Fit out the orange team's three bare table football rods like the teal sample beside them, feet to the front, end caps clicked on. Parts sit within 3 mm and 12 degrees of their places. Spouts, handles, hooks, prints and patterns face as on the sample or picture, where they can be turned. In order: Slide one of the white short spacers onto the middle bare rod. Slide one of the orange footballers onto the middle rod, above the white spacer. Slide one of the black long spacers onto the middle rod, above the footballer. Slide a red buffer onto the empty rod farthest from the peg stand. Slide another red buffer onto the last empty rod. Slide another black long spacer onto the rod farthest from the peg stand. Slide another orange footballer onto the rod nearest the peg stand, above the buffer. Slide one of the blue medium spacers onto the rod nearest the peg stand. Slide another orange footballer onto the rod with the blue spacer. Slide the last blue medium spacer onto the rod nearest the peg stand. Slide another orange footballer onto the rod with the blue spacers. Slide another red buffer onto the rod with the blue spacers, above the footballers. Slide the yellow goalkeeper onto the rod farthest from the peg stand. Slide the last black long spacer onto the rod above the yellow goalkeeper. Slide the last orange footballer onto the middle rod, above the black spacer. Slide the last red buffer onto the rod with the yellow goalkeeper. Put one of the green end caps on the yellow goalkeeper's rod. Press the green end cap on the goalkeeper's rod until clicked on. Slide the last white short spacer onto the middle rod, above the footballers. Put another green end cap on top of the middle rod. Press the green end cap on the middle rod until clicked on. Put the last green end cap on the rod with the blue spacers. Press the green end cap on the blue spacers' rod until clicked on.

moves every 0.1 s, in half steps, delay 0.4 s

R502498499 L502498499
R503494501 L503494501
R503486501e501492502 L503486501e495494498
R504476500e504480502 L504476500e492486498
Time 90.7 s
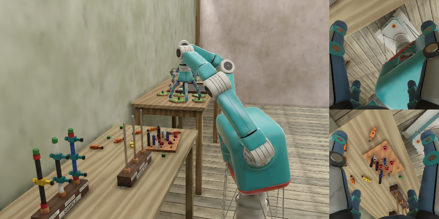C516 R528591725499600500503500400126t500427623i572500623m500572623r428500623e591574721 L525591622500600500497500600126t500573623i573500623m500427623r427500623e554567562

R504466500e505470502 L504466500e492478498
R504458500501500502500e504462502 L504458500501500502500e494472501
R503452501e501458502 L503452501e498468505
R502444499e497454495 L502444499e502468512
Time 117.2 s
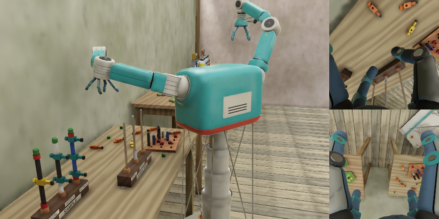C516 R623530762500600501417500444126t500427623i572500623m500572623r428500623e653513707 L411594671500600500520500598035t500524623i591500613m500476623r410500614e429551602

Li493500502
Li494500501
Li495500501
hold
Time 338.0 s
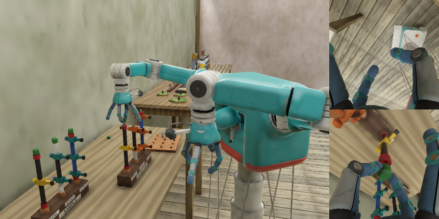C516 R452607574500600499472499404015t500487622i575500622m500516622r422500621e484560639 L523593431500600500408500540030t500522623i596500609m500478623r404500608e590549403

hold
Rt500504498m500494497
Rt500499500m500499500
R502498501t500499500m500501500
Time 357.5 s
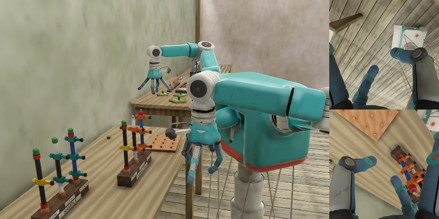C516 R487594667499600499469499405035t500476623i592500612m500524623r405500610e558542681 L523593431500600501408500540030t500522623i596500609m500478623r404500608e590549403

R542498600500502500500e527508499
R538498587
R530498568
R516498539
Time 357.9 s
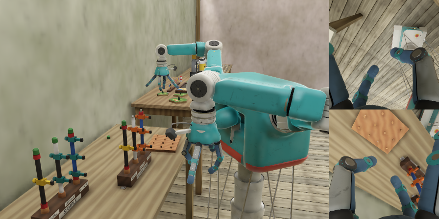C516 R497594690499600499469499405035t500476623i592500612m500524623r405500610e568542679 L523593431500600501408500540030t500522623i596500609m500478623r404500608e590549403

R506498513
R500498500
hold
hold
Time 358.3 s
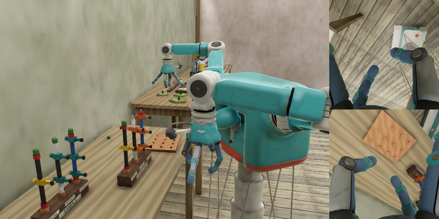C516 R503594704499600499468499405035t500476623i592500612m500524623r405500610e571543679 L523593431500600500408500540030t500522623i596500609m500478623r404500608e590549403

hold
hold
R498498499
hold
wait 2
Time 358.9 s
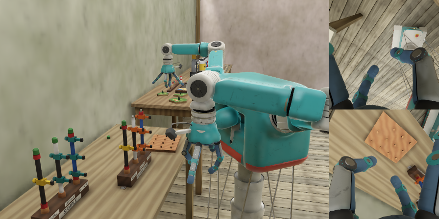C516 R503594704500600499468499405035t500476623i592500612m500524623r405500610e571543679 L523593431500600500408500540030t500522623i596500609m500478623r404500608e590549403

hold
B501500503
B503500509
B504500517
B506500524
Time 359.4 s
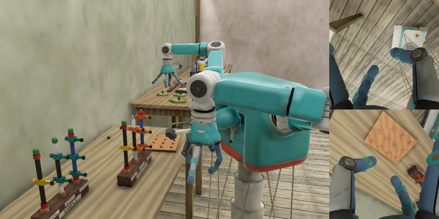C516 R502594704500600499468499405035t500476623i592500612m500524623r405500610e570543679 L523593431500600500408500540030t500522623i596500609m500478623r404500608e590549403

R500498500 B508501531
L502498500 B510502536
B511502542
B513503547
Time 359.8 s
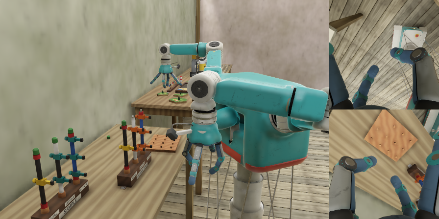C516 R497594702500600499470499405035t500476623i592500612m500524623r405500610e564543678 L525593430500600500407500537030t500522623i596500609m500478623r404500608e594549403

R500498500 B515504551
B516505554
L500500496 B517505556
B519506559
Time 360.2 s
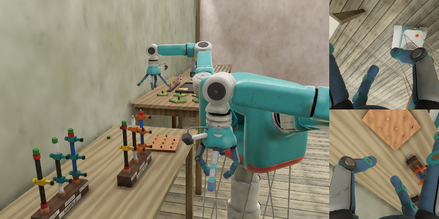C516 R476594689500600499481499402035t500476623i592500612m500524623r405500610e543543673 L535593422500600500404500526030t500522623i596500609m500478623r404500608e607549404

B520507558
B520508560
B521509561
B522510562
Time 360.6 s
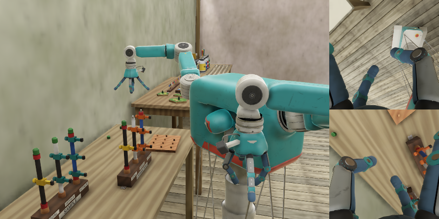C516 R443594663500600499500499400035t500476623i592500612m500524623r405500610e511543660 L552593412500600500400500508030t500522623i596500609m500478623r404500608e627549408

B522512563
B523513567
B523514568
R501498498 B522516569
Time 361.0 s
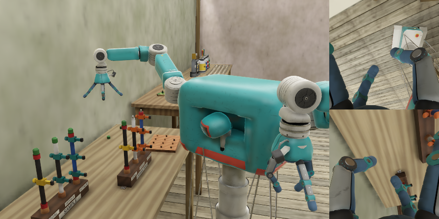C516 R411594625500600499522499403035t500476623i592500612m500524623r405500610e478543636 L574592405499600500401499485030t500522623i596500609m500478623r404500608e648549417

B522517569
B522519567
B522521566
B521522565
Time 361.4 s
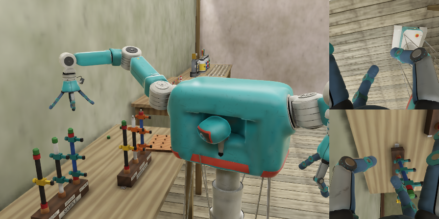C516 R387594576500600499545499411035t500476623i592500612m500524623r405500610e449543602 L598593401499600500408500462030t500522623i596500609m500478623r404500608e667549432

B520524564
B520526560
B521528558
B521529555
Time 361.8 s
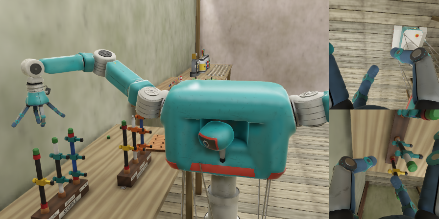C516 R375594520500600499566499425035t500476623i592500612m500524623r405500610e428543562 L623593404499600500420500440030t500522623i596500609m500478623r404500608e682549451

B521530553
R501498502 B521531547
B521532541
B521533537
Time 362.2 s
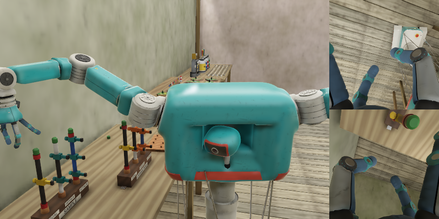C516 R376594470500600499581499442035t500476623i592500612m500524623r405500610e418543523 L644593413499600500436500423030t500522623i596500609m500478623r404500608e691549471

R500498500 L502498499 B520534533
B518534528
R499498503 B516535521
B514536515
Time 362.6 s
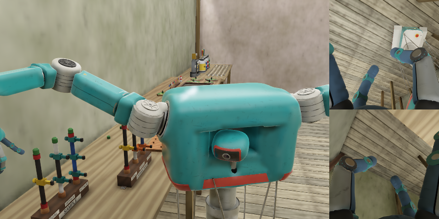C516 R386594429500600499591499458035t500476623i592500612m500524623r405500610e417543490 L659593423500600500451499413030t500522623i596500609m500478623r404500608e695549489

B512537508
B509537502
R498498502 L498498498 B507538495
B505538492
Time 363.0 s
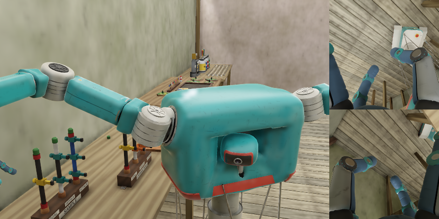C516 R398594401501600500596499471035t500476623i592500612m500524623r405500610e420543467 L670593431500600500464500407030t500522623i596500609m500478623r404500608e695549500

B502538489
B496539485
B488537489
R499498502498500501500 B480535501
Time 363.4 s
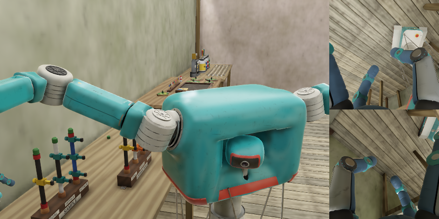C516 R403594391500600500597499475035t500476623i592500612m500524623r405500610e422543460 L673593433499600500468500405030t500522623i596500609m500478623r404500608e696549502

B473534496
B467533487
B460532480
B454530474
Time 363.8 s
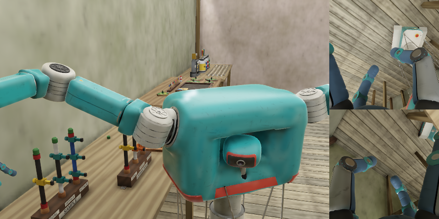C516 R395594408500600500594499467035t500476623i592500612m500524623r405500610e419543478 L668593427500600500460500408030t500522623i596500609m500478623r404500608e696549494

R501498502 B447529466
L499496503 B443527461
R500496504 B439524458
B435522453
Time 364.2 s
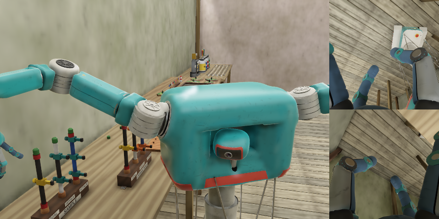C516 R383594441500600499590500457035t500476623i592500612m500524623r405500610e415543511 L657593432499600500451500413030t500522623i596500609m500478623r404500608e692549495

L499500498 B431521448
B430519447
B428516446
R499498498 B429515442
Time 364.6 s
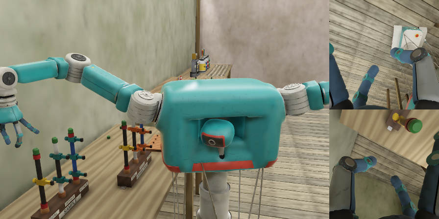C516 R372594498500600499582500442035t500476623i592500612m500524623r405500610e417543563 L640593440500600500436500423030t500522623i596500609m500478623r404500608e685549496

B430513441
R501496501 L501498501 B431511443
B433509445
B434508445
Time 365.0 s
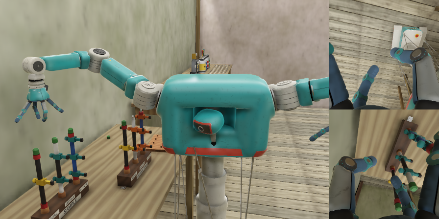C516 R372594567500600499568499426035t500476623i592500612m500524623r405500610e429543623 L621593455500600500421500438030t500522623i596500609m500478623r404500608e677549500

B438506448
B441505449
B446505451
B451504454
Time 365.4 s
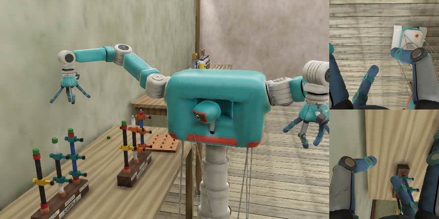C516 R386594634500600499551499414035t500476623i592500612m500524623r405500610e452543675 L606593472500600500410500456030t500522623i596500609m500478623r404500608e670549505

B456503460
B462502467
R499498497 L501498498 B469502473
B475502479
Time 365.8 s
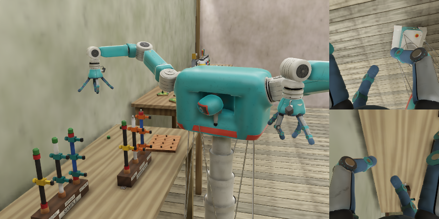C516 R406594685499600499536499407035t500476623i592500612m500524623r405500610e478543713 L596593488500600500404500472030t500522623i596500609m500478623r404500608e665549509

R499498497 B483501488
R497498495 L501500498 B491501495
L499500496
hold
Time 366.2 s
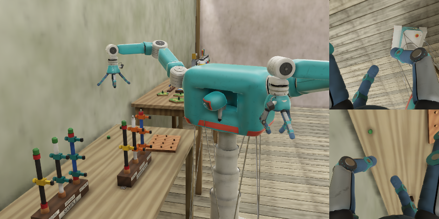C516 R424594716499600499525499403035t500476623i592500612m500524623r405500610e495543733 L591593499500600500402500482030t500522623i596500609m500478623r404500608e662549512

hold
hold
hold
hold
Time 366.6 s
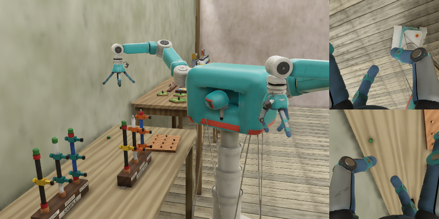C516 R426594719499600499524500403035t500476623i592500612m500524623r405500610e497543735 L592593501500600500401500483030t500522623i596500609m500478623r404500608e663549514

R492522500 B500500500
R485550500
R477574499
R473588498
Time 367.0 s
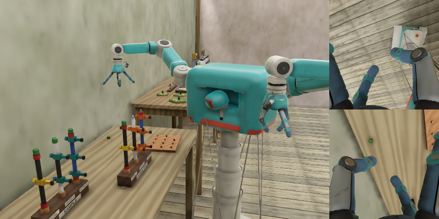C516 R426594719499600499524500403035t500476623i592500612m500524623r405500610e497543735 L592593501500600500401500483030t500522623i596500609m500478623r404500608e663549514

R471594498
R471594498
R471594498
R471596498
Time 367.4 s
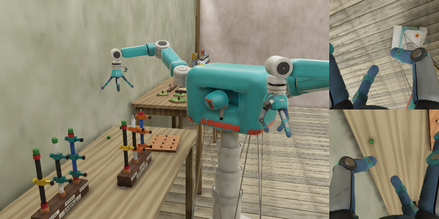C516 R422606719499600499524500403035t500476623i592500612m500524623r405500610e492545734 L592593501499600500401500483030t500522623i596500609m500478623r404500608e663549514

R471594498
R471594500
R471594500
R471594498
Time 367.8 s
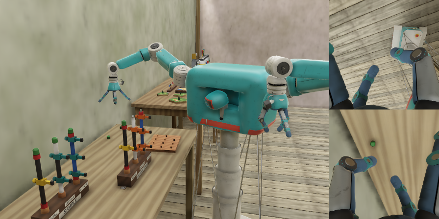C516 R416627718499600499524500403035t500476623i592500612m500524623r405500610e481548729 L592593501499600500401500483030t500522623i596500609m500478623r404500608e663549514

R471594498
R471592498e436552441
R475578499e454558457
R483570501e467562471
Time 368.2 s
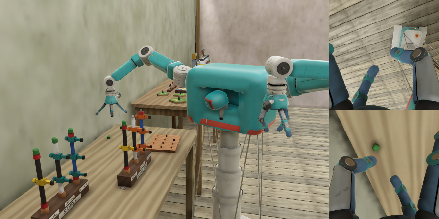C516 R410648718499600500524500403035t500476623i592500612m500524623r405500610e467554719 L592593501499600500401500483030t500522623i596500609m500478623r404500608e663549514

R492540500
hold
hold
hold
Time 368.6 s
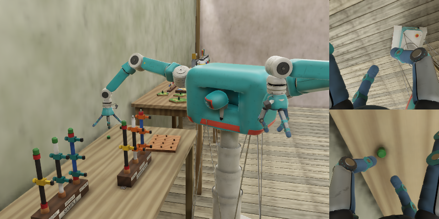C516 R404666717499600500524500403035t500476623i592500612m500524623r405500610e456565709 L592593501499600500401500483030t500522623i596500609m500478623r404500608e663549514

hold
hold
R501496502
hold
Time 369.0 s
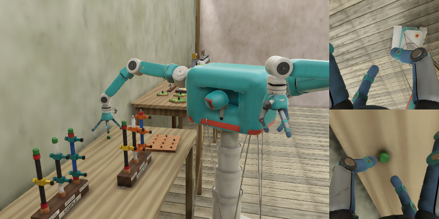C516 R403669717499600500524500403035t500476623i592500612m500524623r405500610e456566709 L592593501499600500401500483030t500522623i596500609m500478623r404500608e663549514

hold
hold
R501526502
R501554502e491550495
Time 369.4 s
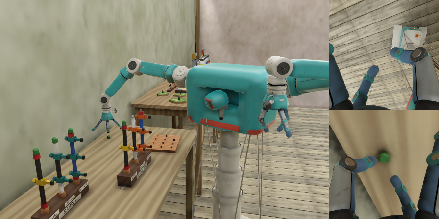C516 R403669717499600500524500403035t500476623i592500612m500524623r405500610e456566709 L592593501500600500401500483030t500522623i596500609m500478623r404500608e663549514

R500556500
R501538502
R500516500
hold
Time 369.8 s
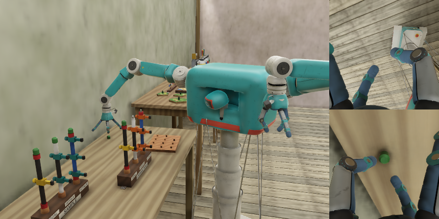C516 R403673718499600500524501403035t500476623i592500612m500524623r405500610e455571708 L592593501499600500401500483030t500522623i596500609m500478623r404500608e663549514

hold
hold
Rt500505500m500495500
hold
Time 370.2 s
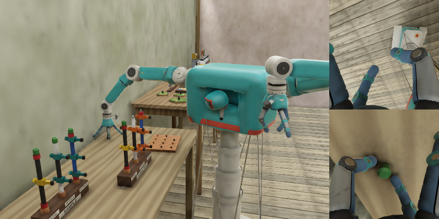C516 R403680718499600500524501403035t500476623i592500612m500524623r405500610e454576708 L592593501500600500401500483030t500522623i596500609m500478623r404500608e663549514

Rt500505500m500495500
Rt500505500m500495500
Rt500505500m500495500
Rt500505500m500495500
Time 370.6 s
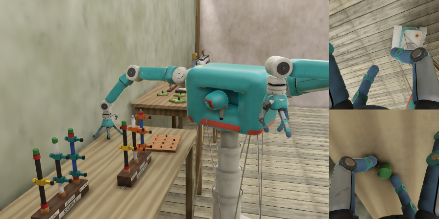C516 R403680718499600500524501403031t500478623i592500612m500522623r405500610e454576708 L592593501500600500401500483030t500522623i596500609m500478623r404500608e663549514

Rt500505500m500495500
Rt500503499m500496498r499500499
Rt500505497i502500498m500490495r501500501
Rt500509495i499500501m500486492r504500503
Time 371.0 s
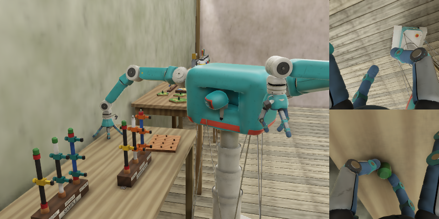C516 R403680718499600500524501403020t500484623i592500612m500517623r405500610e454576708 L592593501500600500401500483030t500522623i596500609m500478623r404500608e663549514

R502484499t500509495i497500502r506500505
R503458497t500510495i496500503m500487494r506500504e511470520
R508434486500502500500i496500503r505500504
R519420466500506500500i495500503r506500504
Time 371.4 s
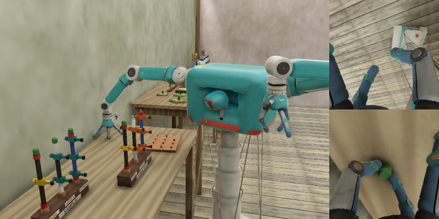C516 R403680718499600500524501403017t500485623i591500613m500516623r406500610e454576708 L592593501500600500401500483030t500522623i596500609m500478623r404500608e663549514

R527418443500508500500i497500502r506500504
R533422433500508500500i498500501r504500502
R536430427500510500500i497500502r503500502
R537434425499512498500r503500502
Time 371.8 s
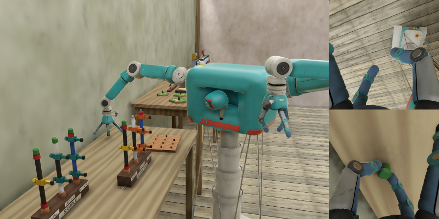C516 R404670716499600500523501403016t500486623i587500616m500515623r412500616e458565712 L592593502500600500401500483030t500522623i596500609m500478623r404500608e663549514

R538434424499512498500
R538436424500510500500
R538436424500510500500r500500499
R538436424498510499500
